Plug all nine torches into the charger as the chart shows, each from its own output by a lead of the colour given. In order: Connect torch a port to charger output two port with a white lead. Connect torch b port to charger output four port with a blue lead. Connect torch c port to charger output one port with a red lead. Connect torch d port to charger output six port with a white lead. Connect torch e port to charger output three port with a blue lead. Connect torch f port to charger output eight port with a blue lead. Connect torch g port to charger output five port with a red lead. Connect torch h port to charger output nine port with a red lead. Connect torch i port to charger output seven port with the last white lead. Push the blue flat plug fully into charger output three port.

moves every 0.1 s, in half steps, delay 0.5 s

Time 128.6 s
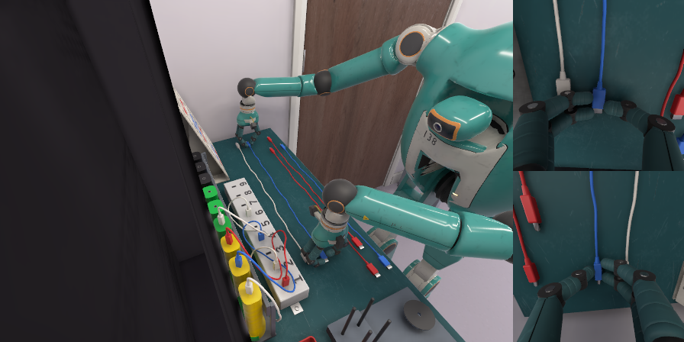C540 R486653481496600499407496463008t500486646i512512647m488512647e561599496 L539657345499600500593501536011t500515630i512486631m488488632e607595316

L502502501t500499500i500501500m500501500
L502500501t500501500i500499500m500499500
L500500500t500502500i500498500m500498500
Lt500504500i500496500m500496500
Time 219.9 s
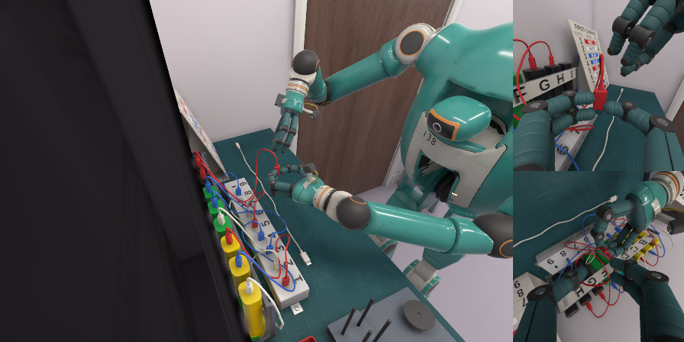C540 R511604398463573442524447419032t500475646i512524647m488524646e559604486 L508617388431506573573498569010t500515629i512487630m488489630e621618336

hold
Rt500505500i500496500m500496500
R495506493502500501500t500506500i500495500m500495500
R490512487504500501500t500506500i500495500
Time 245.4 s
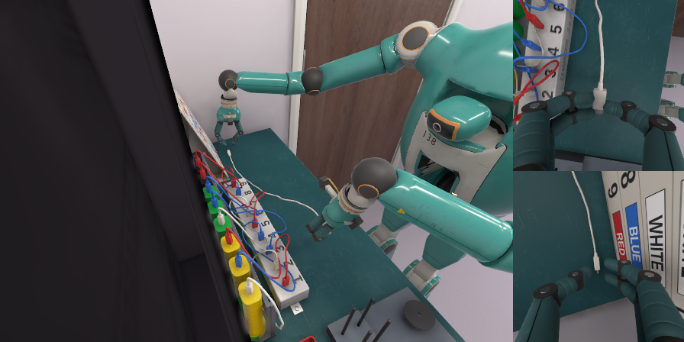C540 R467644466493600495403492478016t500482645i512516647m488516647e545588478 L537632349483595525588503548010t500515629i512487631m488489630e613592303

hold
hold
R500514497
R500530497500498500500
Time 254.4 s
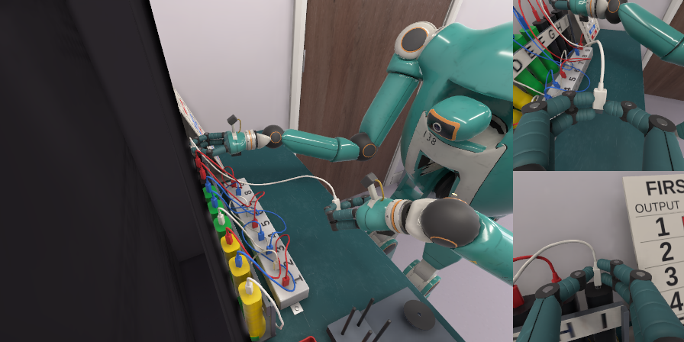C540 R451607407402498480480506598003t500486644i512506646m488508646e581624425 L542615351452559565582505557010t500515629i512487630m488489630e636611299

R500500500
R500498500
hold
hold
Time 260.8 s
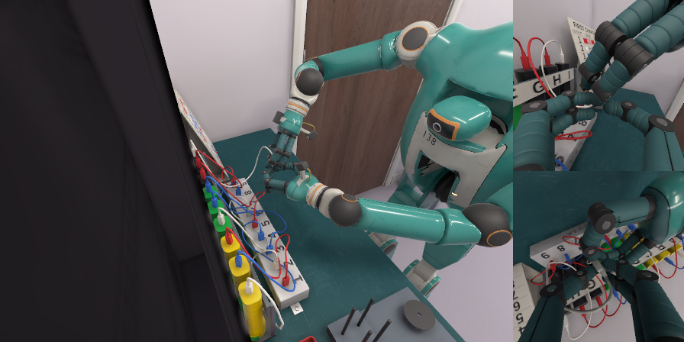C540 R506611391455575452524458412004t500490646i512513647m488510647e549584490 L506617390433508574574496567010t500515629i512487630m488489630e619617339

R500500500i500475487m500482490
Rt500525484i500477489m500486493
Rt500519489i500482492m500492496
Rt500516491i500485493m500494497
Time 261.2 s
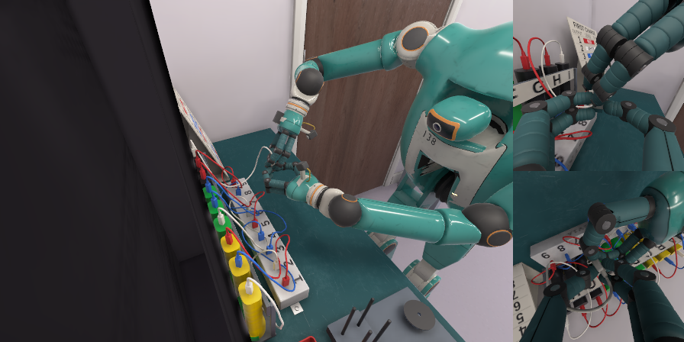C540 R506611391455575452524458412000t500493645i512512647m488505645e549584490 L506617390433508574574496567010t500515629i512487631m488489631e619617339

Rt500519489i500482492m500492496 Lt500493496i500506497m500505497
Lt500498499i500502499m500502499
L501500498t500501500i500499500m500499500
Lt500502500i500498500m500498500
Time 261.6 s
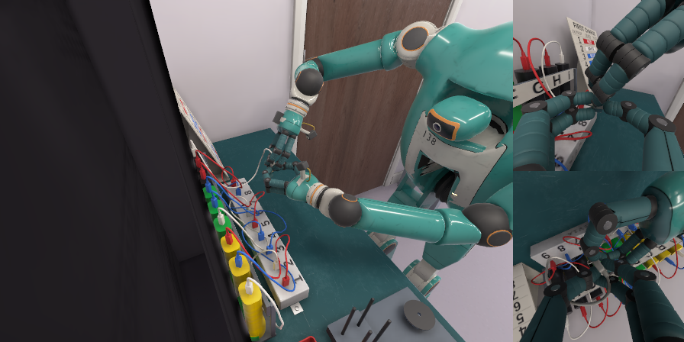C540 R506611391455575452524458412000t500495644i512512647m488500643e549584490 L506617390433508574574496567010t500515629i512487630m488489631e619617339

L501500498t500503500i500497500m500496500
L508500493t500504500i500496500m500495500
R497500500 L516498482t500505500i500495500m500493500
R488502499500506500500 L532496466t500503500
R477502494498512499500 L544494453498498499500
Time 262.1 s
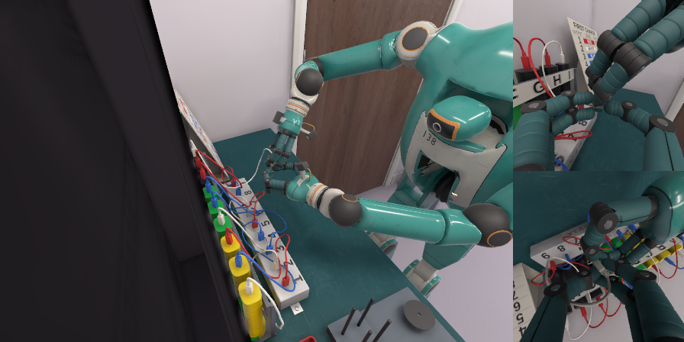C540 R506611391455575452524458412000t500495644i512512647m488500643e549584490 L506617390433508574574496567012t500516630i512485631m488488631e619617339

R456504488494518498500 L554490444498492496500
R438508485491524498500 L561488439497488495500
R433518485492528497500 L564486438494484495500
R434526487494528498500t500520488i500481491m500490495 L565484439492480494500
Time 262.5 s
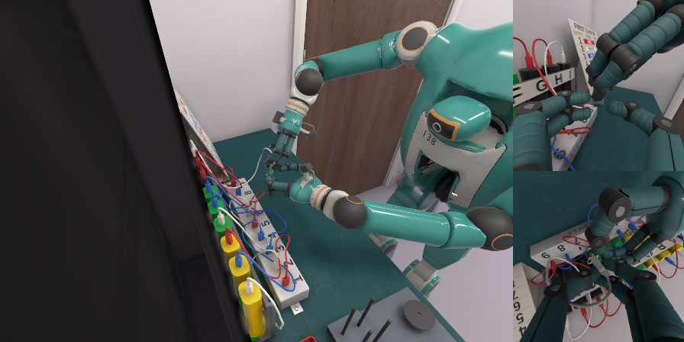C540 R504611391454575453522458412000t500495644i512512647m488500643e549584489 L510617386433509574574496567023t500521630i512481631m488481631e623619336

R450544489494522501500t500523486i500478490m500488494 L564484441493480492500
R468560492494514501500t500525483i500476488m500486492 L564484441493480492500
R486570499t500526482i500475487m500485491 L564484441493478492500
R497570500500502500500t500524484i500477488m500487492 L563484440493478492500
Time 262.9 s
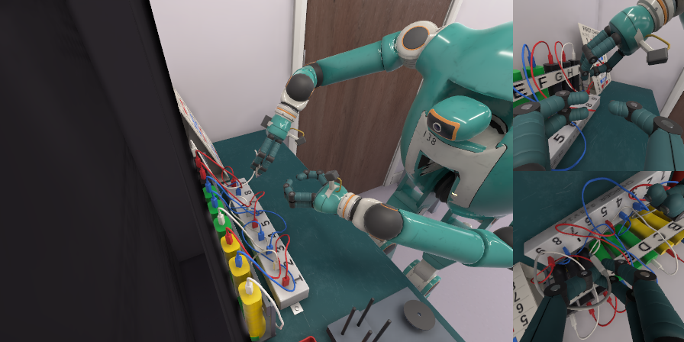C540 R492613389448574458506454412000t500495644i512512647m488500643e546588482 L523614372427514567567496574024t500521630i512480631m488480631e637626326

R500552500t500519489i500481491m500492495 L556486445492482494500
R500536500t500513493i500486494m500496498 L550488453492484494500
R500516500t500511495i500487495m500498499 L537492466497486495500
Rt500513493i500486494m500496498 L524494479498492496500
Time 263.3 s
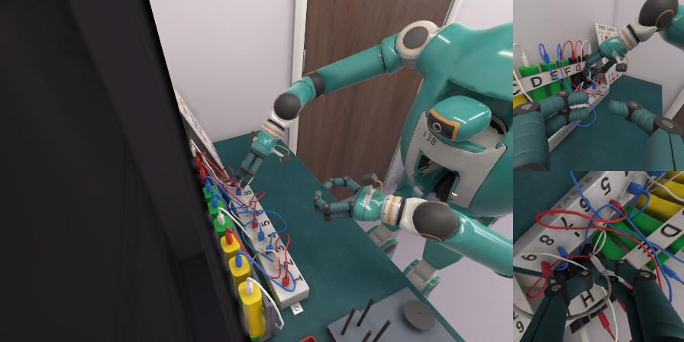C540 R484626387444573461496451413000t500496644i512512647m488499643e548594477 L537611358418522552553497585024t500521630i512480631m488480631e651631322

Rt500516491i500483493m500493497 L510498490498496499500
Rt500519489i500481492m500491496 L501498496
L500500500
R500500500m500491495
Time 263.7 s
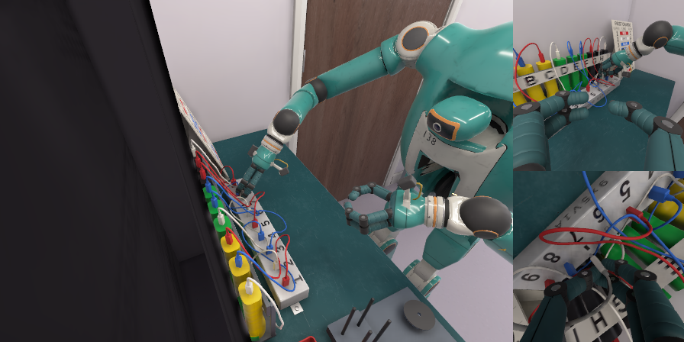C540 R484634387444573462496451413000t500495644i512512647m488500643e550598476 L548608347413528540541499591024t500521630i512480631m488480631e660632321

hold
hold
hold
Rt500513493i500486494m500496498
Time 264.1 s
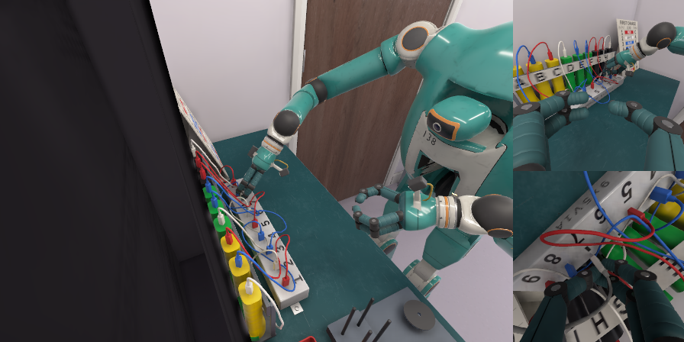C540 R484634387444573462496451413000t500495644i512512647m488500643e550598476 L549608346412529538540500592024t500521630i512480631m488480631e662633321

Rt500511494i500487495m500497499
Rt500513493i500486494m500496498
Rt500516491i500483493m500493496
Rt500519489i500481492m500491495
hold
Rt500518490i500482492m500492496
Rt500512494i500487495m500497499
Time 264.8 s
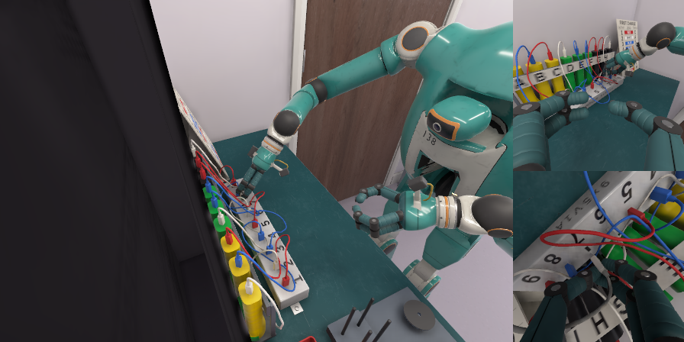C540 R484634387444573462496451413000t500495644i512512647m488500644e550598476 L549608346412529538540500592024t500521630i512480631m488480631e662633321

Rt500511494
Rt500512494
Rt500515491i500484493m500493496
Rt500518489i500481491m500491495
Rt500519489
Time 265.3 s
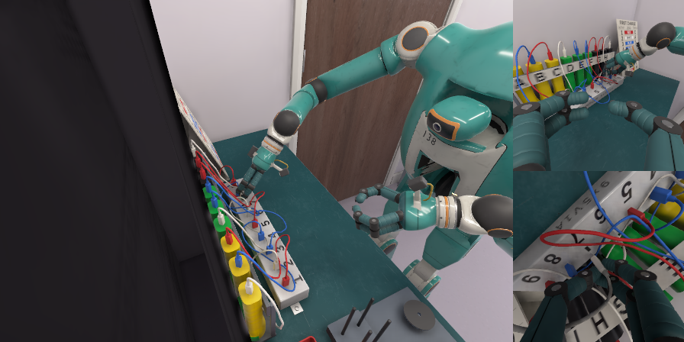C540 R484634387444573462496451413000t500496644i512512647m488500643e550598476 L549608346412529538540500592024t500521630i512480631m488480631e662633321

Rt500516491i500483493m500493497
Rt500511494i500487495m500497499
hold
Rt500513493i500485494m500495498
Rt500516491i500483493m500493496
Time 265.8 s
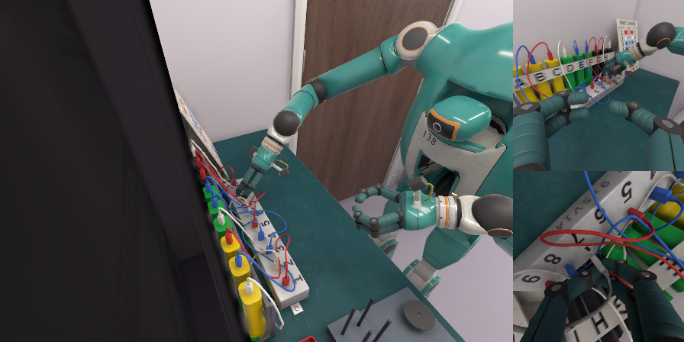C540 R484634387444573462496451413000t500496644i512512647m488500643e550598476 L549608346412529538540500592024t500521630i512480631m488480631e662633321

Rt500519489i500481491m500490495
hold
Rt500516491i500483493m500493497
Rt500511494i500487495m500497499
hold
Rt500514493i500485494m500495498
Rt500517491i500482493m500492496
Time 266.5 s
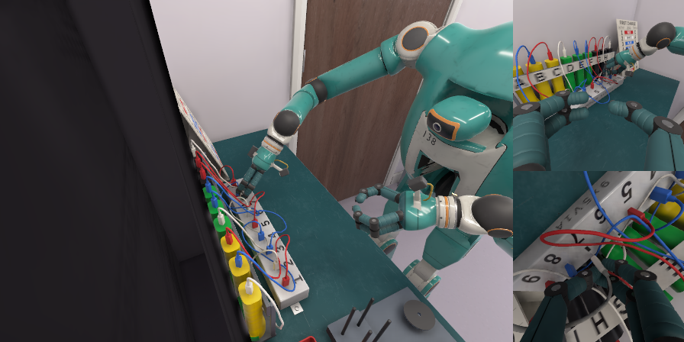C540 R484634387444573462496451413000t500495644i512512647m488500644e550598476 L549608346412529538540500592024t500521630i512480631m488480631e662633321

Rt500519489i500481491m500491495
hold
Rt500516491i500483492m500493496
Rt500512494i500486495m500497499
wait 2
Rt500515492i500484493m500494497
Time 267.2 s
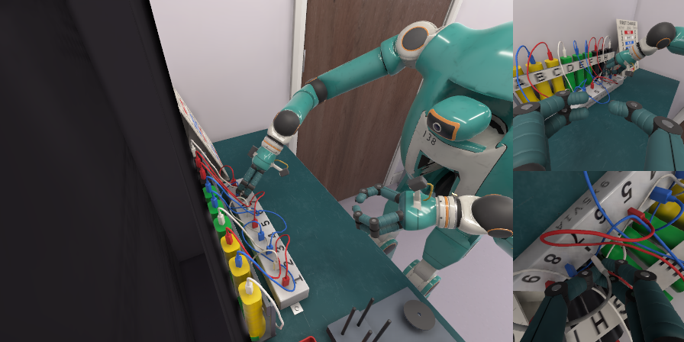C540 R484634387444573462496451413000t500496644i512512647m488500643e550598476 L549608346412529538540500592024t500521630i512480631m488480631e662633321

Rt500518490i500481492m500491496
Rt500519489i500480491m500490495
hold
Rt500514492i500484493m500495497
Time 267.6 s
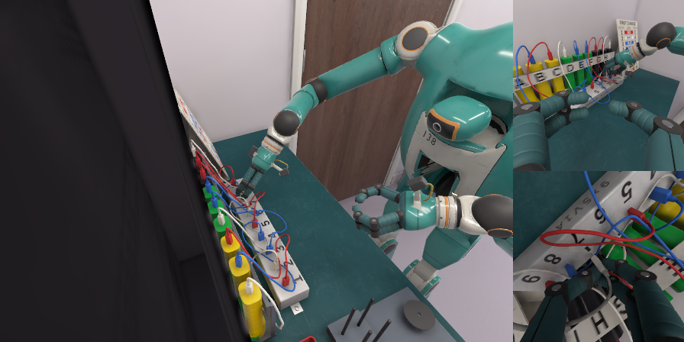C540 R484634387444573462496451413000t500496644i512513647m488500644e550598476 L549608346412529538540500592024t500521630i512480631m488480631e662633321

Rt500512494i500486494m500496498
hold
Rt500513493i500485494m500495498
Rt500517490i500482492m500492496
Rt500519489i500480491m500490495
hold
Rt500517490i500482492m500492496
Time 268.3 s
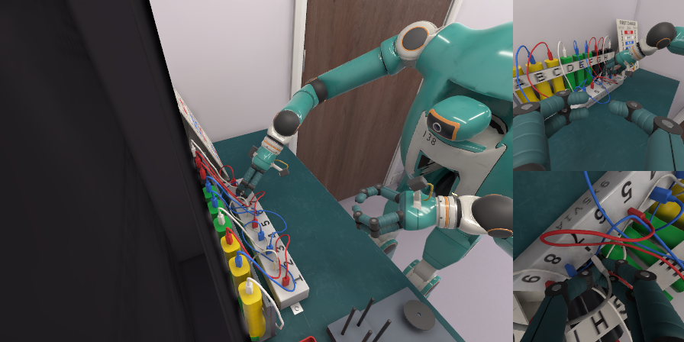C540 R484634387444573462496451413000t500496644i512513647m488500644e550598476 L549608346412529538540500592024t500521630i512480631m488480631e662633321

Rt500512494i500486494m500496498
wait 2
Rt500515492i500483493m500494497
Rt500518490i500481492m500491496
Rt500519489i500480491m500490495
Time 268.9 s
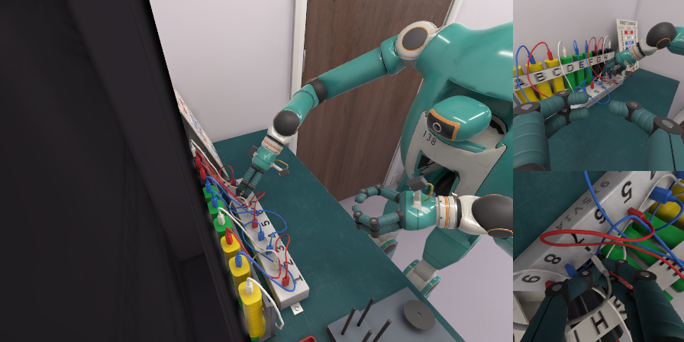C540 R484634387444573462496451413000t500496644i512513647m488500644e550598476 L549608346412529538540500592024t500521630i512480631m488480631e662633321

Rt500517490i500482492m500492496
Rt500512493i500486494m500496498
hold
Rt500512494
Rt500515492i500483493m500494497
Rt500518490i500481492m500491496
Rt500520489i500480491m500490495
hold
Rt500514492i500484493m500495497
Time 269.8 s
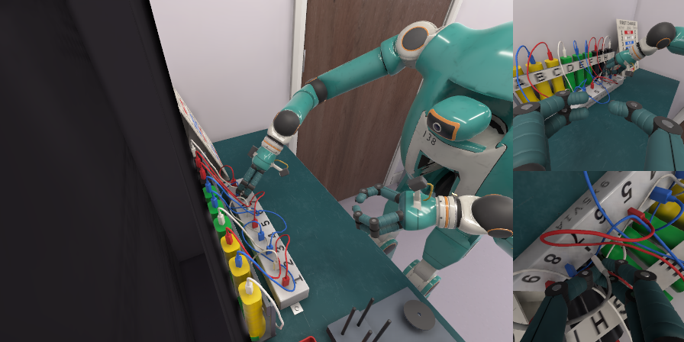C540 R484634387444573462496451413000t500496644i512512647m488500644e550598476 L549608346412529538540500592024t500521630i512480631m488480631e662633321

Rt500512494i500485495m500496498
hold
Rt500514492i500484493m500494497
Rt500517490i500481492m500492496
Rt500520488i500479490m500490494
hold
Rt500517490i500481492m500492496
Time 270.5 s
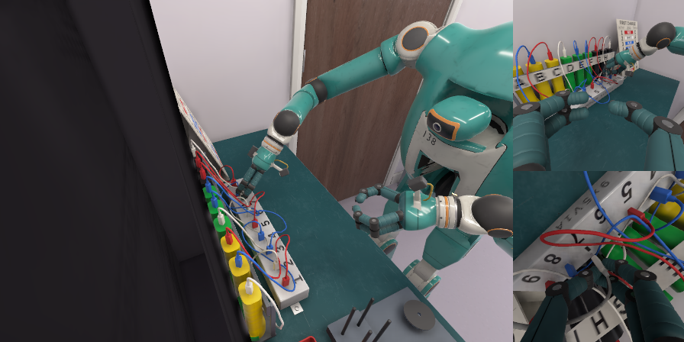C540 R484634387444573462496451413000t500496645i512513648m488500644e550598476 L549608346412529538540500592024t500521630i512480631m488480631e662633321

Rt500512494i500485494m500496499
hold
hold
Rt500516491i500483492m500493496
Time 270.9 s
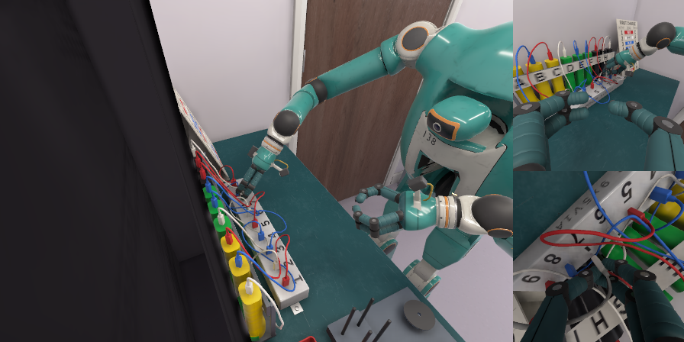C540 R484634387444573462496451413000t500496644i512513648m488499643e550598476 L549608346412529538540500592024t500521630i512480631m488480631e662633321

Rt500517490i500481492m500492495
Rt500520488i500479490m500490494
Rt500514492i500484493m500495497
Rt500513493i500485494m500496498
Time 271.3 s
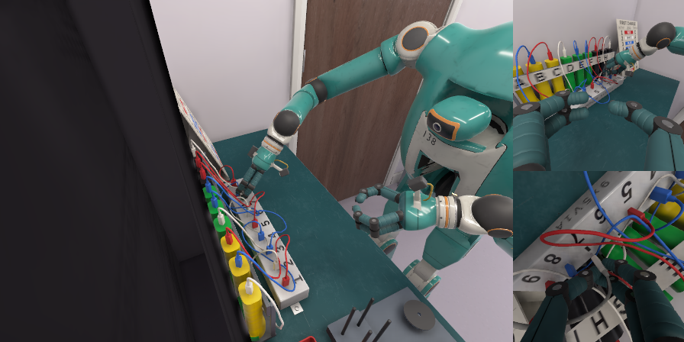C540 R484634387444573462496451413000t500496645i512513648m488500644e550598476 L549608346412529538540500592024t500521630i512480631m488480631e662633321

hold
hold
hold
hold
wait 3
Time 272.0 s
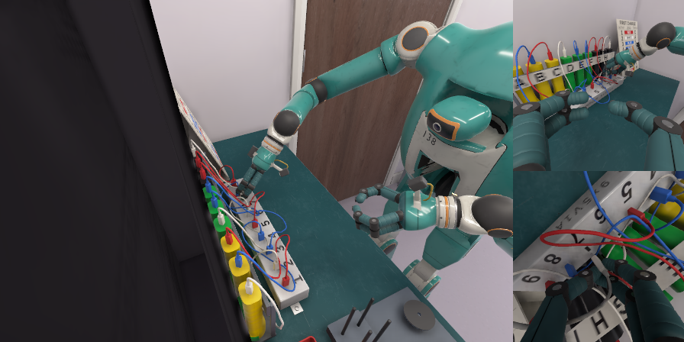C540 R484634387444573462496451413000t500496645i512513648m488500644e550598476 L549608346412529538540500592024t500521630i512480631m488480631e662633321

R504510501502496494500
R506518502503492490500
R502514501
R496508499500498497500
R494506498
R494504498
R500506500
R503508502
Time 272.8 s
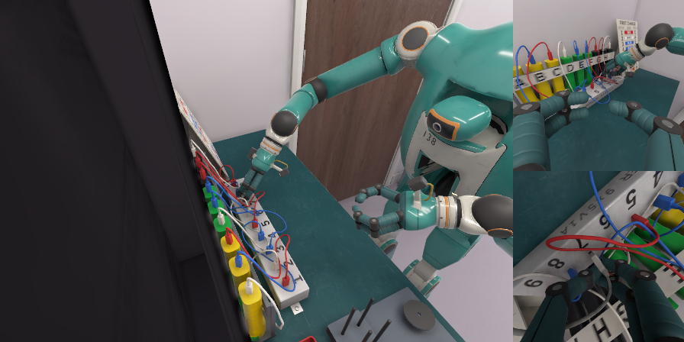C540 R485637387448576461497452412000t500496645i512513648m488500644e550597476 L549608346412529538540500592024t500521630i512480631m488480631e662633321

R502508501t500514492i500484493m500494497
R497510500t500517490i500481492m500492496
R497512500t500520489i500479491m500490495
R500514503t500522486i500476489m500488493
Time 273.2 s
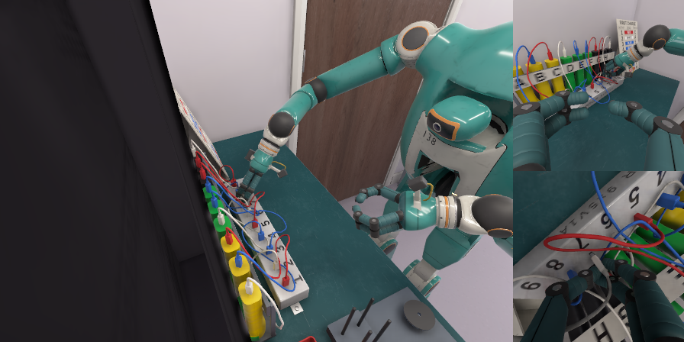C540 R484638387449576460497452412000t500496645i512513648m488500644e549597476 L549608346412529538540500592024t500521630i512480631m488480631e662633321

Rt500524484i500474487m500485492
Rt500526482i500472486m500484491
Rm500484491
hold
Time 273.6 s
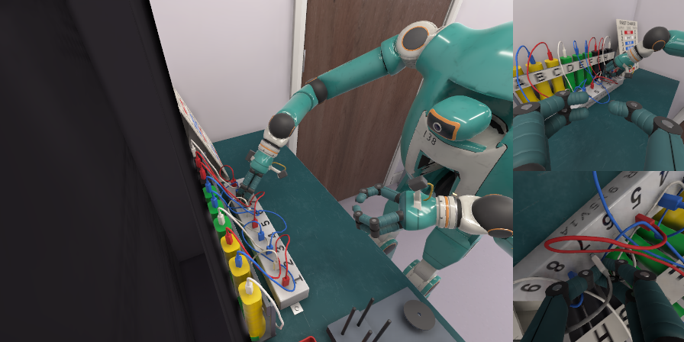C540 R484638387449576460497452412000t500497644i512513648m488500644e550598476 L549608346412529538540500592024t500521630i512480631m488480631e662633321

hold
R498516503498500496500
R496522505492500494500
R496526505
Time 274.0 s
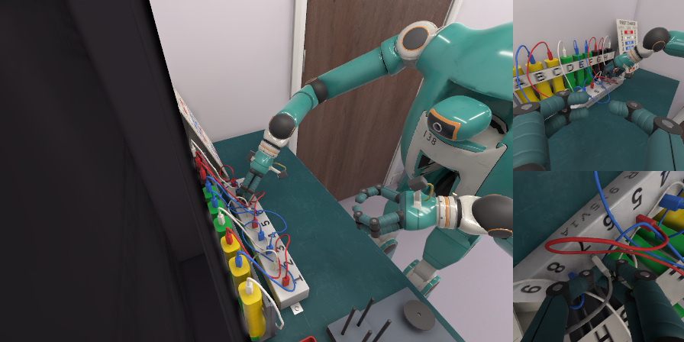C540 R484639387449576460497452413000t500498644i512513648m488498643e550598476 L549608346412529538540500592024t500521630i512480631m488480631e662633321

R498528503500500497500
hold
hold
R500506503
R500498503
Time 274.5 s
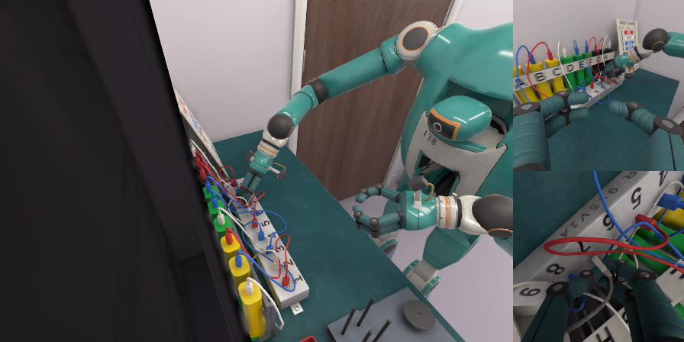C540 R484640387450575456496448415000t500499643i512514648m488499643e551599477 L550608346412529538540500592024t500521630i512480631m488480631e662632321

R499498502
R499498502
hold
Rt500520488i500475489m500489494
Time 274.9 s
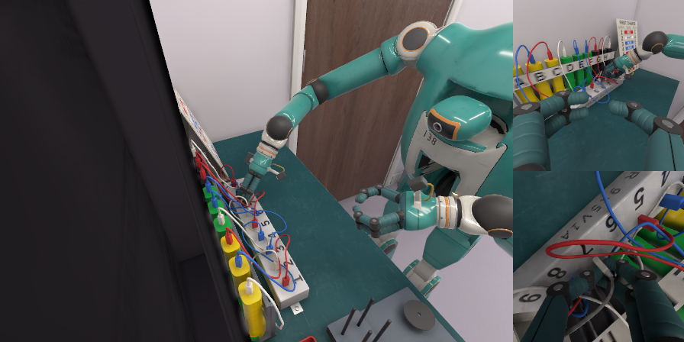C540 R484641387451575456496448415000t500499643i512514648m488499643e551599477 L550608346412529538540500592024t500521630i512480631m488480631e662633321

Rt500518490i500477490m500491495 Lt500503500i500497500m500497500
R499502502t500509494i500484493m500498498 Lt500511500i500488500m500488500
R499504502t500493500i500497497m500511502 Lt500512501i500488501m500488501
R500506500t500482502i500506499m500519503
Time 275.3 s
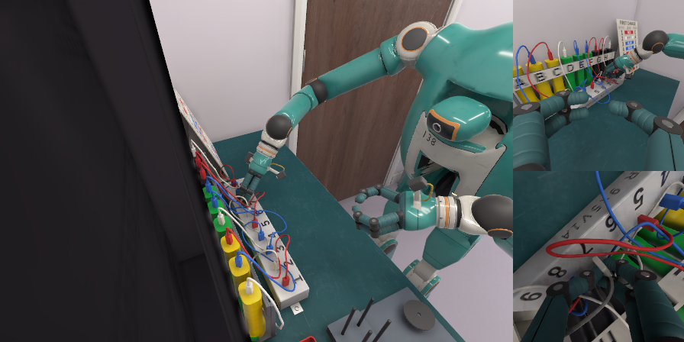C540 R484641388451576457496448414000t500499643i512514648m488498643e550599477 L549608346412529538540500592024t500521630i512480631m488480631e662633321

R501506498t500480502i500508499m500522504
R502502497t500481502i500507499m500523504
R504500495t500489501i500504499m500517502
R510496503t500491501i500501500m500504500
